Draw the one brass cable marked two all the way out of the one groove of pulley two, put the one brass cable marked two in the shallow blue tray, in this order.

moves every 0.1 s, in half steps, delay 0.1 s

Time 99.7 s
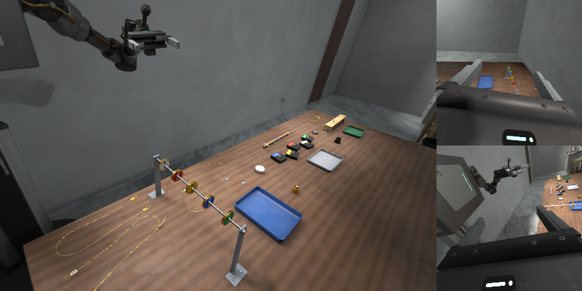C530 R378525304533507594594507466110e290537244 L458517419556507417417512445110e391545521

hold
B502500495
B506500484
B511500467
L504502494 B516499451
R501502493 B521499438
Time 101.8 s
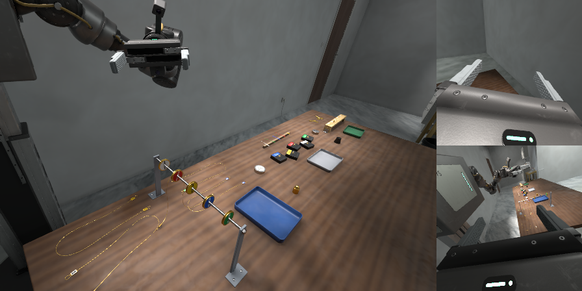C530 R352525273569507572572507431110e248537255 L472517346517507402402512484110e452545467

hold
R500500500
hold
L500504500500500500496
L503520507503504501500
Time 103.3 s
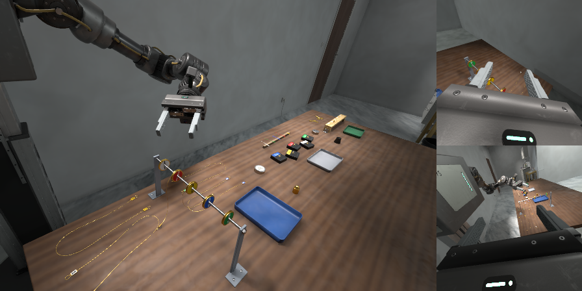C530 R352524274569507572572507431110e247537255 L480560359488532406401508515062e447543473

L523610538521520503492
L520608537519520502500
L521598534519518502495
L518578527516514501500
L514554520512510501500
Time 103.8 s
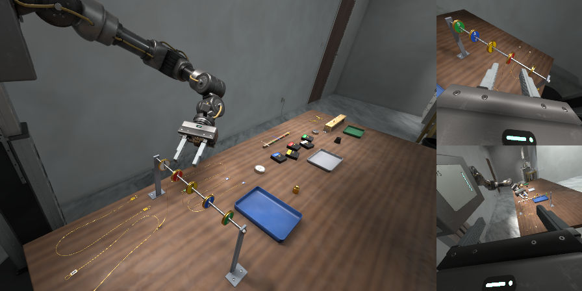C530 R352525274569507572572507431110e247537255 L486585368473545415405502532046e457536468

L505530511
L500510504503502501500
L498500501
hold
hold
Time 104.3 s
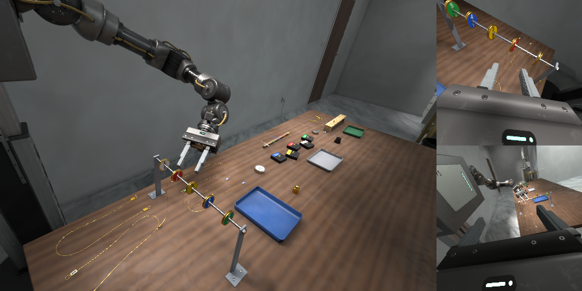C530 R352524274569507572572507431110e247537255 L487591370469548418406500535046e461535465

L497504490
L492512479
L484518468
L483520464
L481520460
L483522460502500499488
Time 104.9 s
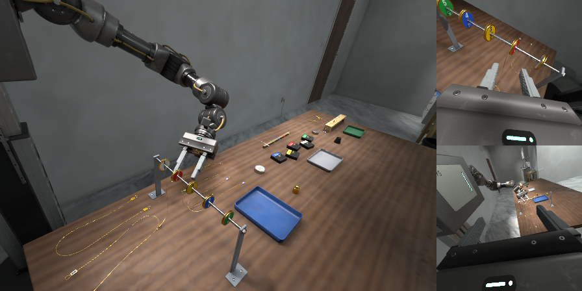C530 R352525274569507572572507431110e247537255 L485594365469548418406500535046e461539462

L483520461
L484518468e494528478
L490512480
L496506491
hold
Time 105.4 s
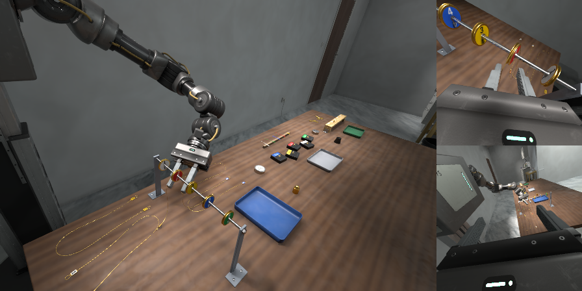C530 R352525274569507572572507431110e247537255 L481599356469549418406500535034e460546456

L498500501500500500466
hold
hold
hold
hold
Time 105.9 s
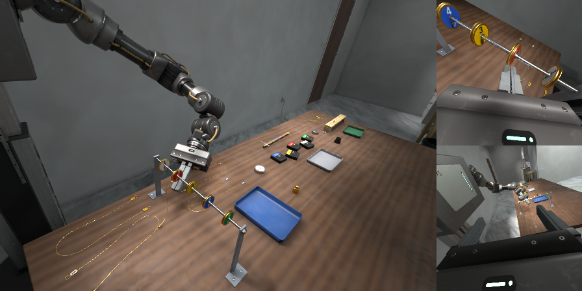C530 R352525274569507572572507431110e247537255 L481599356469549418406500535000e460546456

hold
hold
hold
hold
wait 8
L503498501
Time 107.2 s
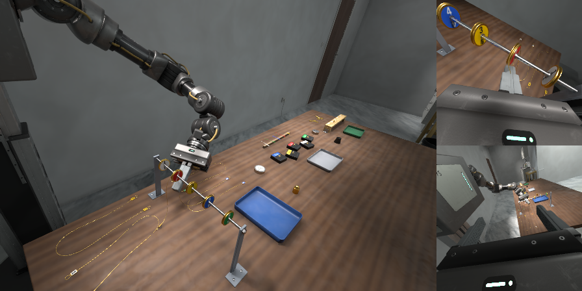C530 R352525274569507572572507431110e247537255 L481599356469549418406500535000e460546456

L513488514497500499500
L526476525
L532458533
L527442529
L516420519
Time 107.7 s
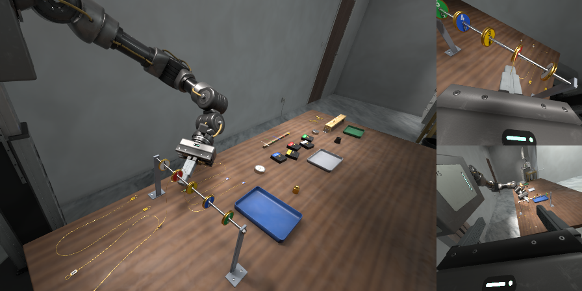C530 R352525274569507572572507431110e247537255 L486593361470548418406501535000e462539460

L502404504e508458525
L488396488e507464519
L479394479e506472513
L476396474501496502500
L475396472503490501500
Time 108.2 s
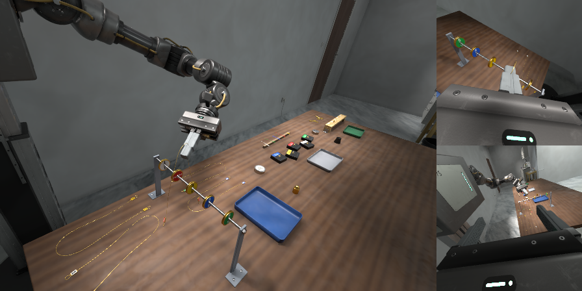C530 R352524274569507572572507431110e247537255 L484569360470548418406501535000e463531464

L479392475503488501500
L484388481501486502500
L490386489501488502500
L497384493503486501500
L503388496503486501500
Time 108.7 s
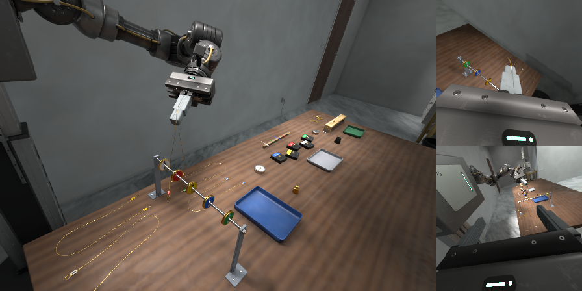C530 R352525274569507572572507431110e247537255 L480542355479550416403499524000e466520466

L509398500503484501500
L519418502504482503500
L528438507504480503500
L541466511504476503500
L550488516505474502500
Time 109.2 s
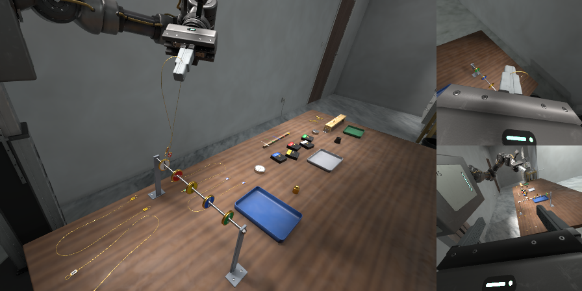C530 R351525274569507572572507431110e247537255 L483522355490553416401497511000e469509467

L560504518505470502500
L570510520507468501500
L579520526508464503500
L587530529508462503500
L593546531508460503500
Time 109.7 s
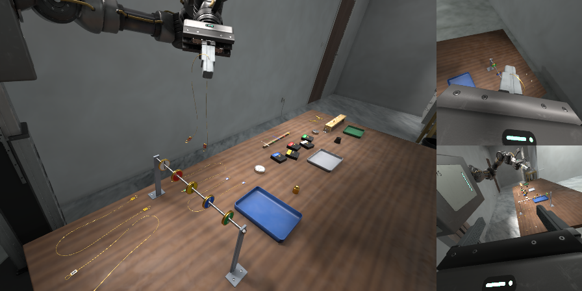C530 R352525274569507572572507431110e247537255 L501522360512558419402495481000e469507467

L596560533508458503500
L596570533510458502500
L594578534511458504500
L596580533510458502500
L593582535508460503500e511514481
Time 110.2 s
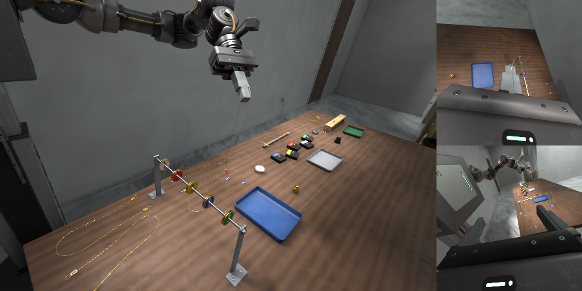C530 R352524274569507572572507431110e247537255 L524538368536564433414495449000e469505467

L587578533508460503500
L578572529508464503500
L568562525507466501500
L557552521507468501500
L545538518507472501500
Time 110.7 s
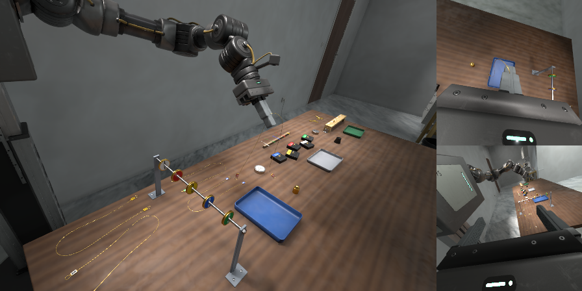C530 R352525274569507572572507431110e247537255 L544556376553569451434497425000e472517459

L537530516507476501500
L528522511505478502500
L520516508504480500500
L509506505
L504502503502496499500
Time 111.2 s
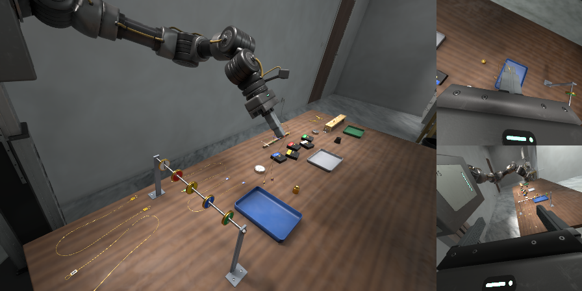C530 R352525274569507572572507431110e247537255 L552562379560572464449500414000e474521453

hold
hold
hold
hold
hold
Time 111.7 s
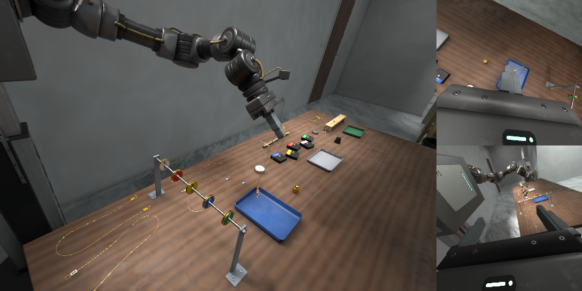C530 R352525274569507572572507431110e247537255 L552562379561572466450501413000e474522453

hold
hold
hold
hold
hold
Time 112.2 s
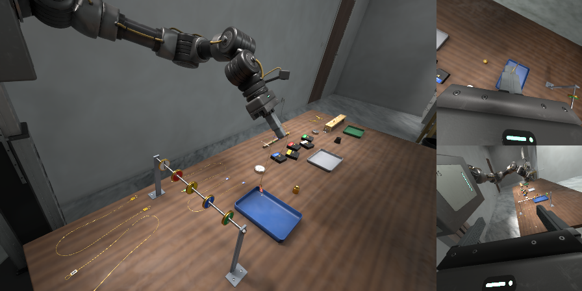C530 R352525274569507572572507431110e247537255 L552562379561572466450501413000e474522453

hold
hold
hold
hold
hold
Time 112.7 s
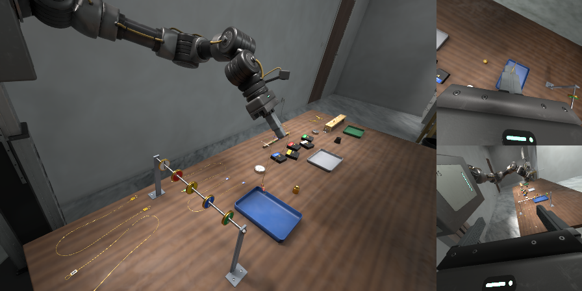C530 R352525274569507572572507431110e247537255 L552562379561572466450501413000e474522453

hold
hold
hold
hold
hold
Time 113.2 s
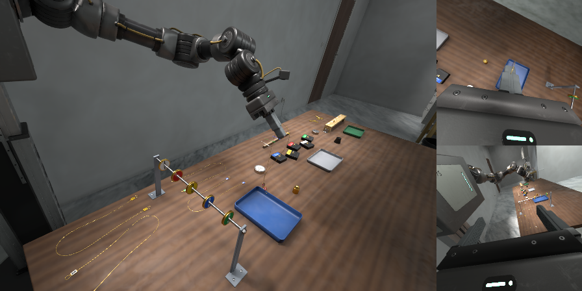C530 R352525274569507572572507431110e247537255 L552562379561572466450501413000e474522453

hold
hold
hold
hold
hold
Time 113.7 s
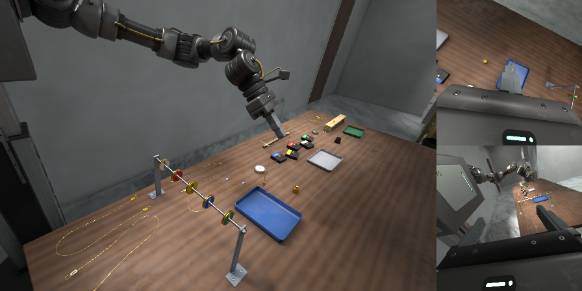C530 R352525274569507572572507431110e247537255 L552562379561572466450501413000e474522453

hold
hold
hold
hold
hold
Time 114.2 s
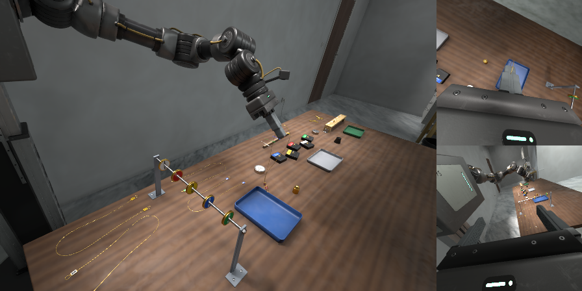C530 R352525274569507572572507431110e247537255 L552562379561572466450501413000e474522453

L497516484501500502500
L494534470501502502500
L492548461501504502500
L495550467501504502500
L493550468501504502500
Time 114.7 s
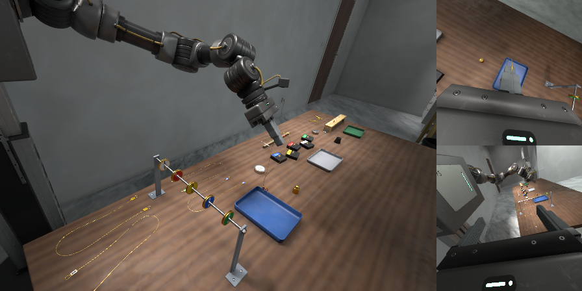C530 R352525274569507572572507431110e247537255 L551567374559572465449500414000e474526449

L491548469503504501500
L488548470503504501500
L485548474
L483552479503502501500
L482554486503502501500
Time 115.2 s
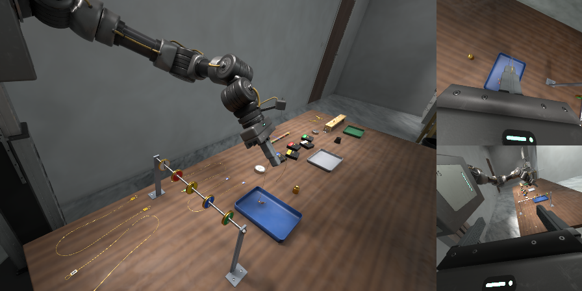C530 R352525274569507572572507431110e247537255 L548581366557574465446501416000e473534443

L484556494
L487556502501500502500
L493556508
L496556511503500501500e486526498
L504558513
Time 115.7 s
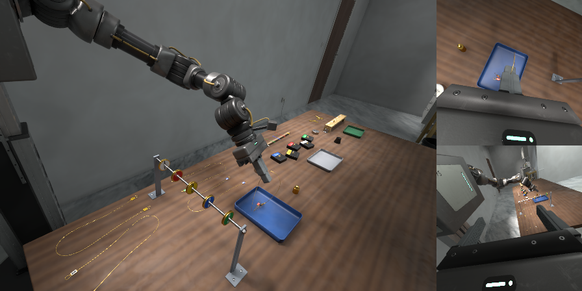C530 R352524274569507572572507431110e247537255 L546595366556575465446502416000e471540443

L510556511503500501500
L515554508
L520552504
L525550497503498501500
L531548490
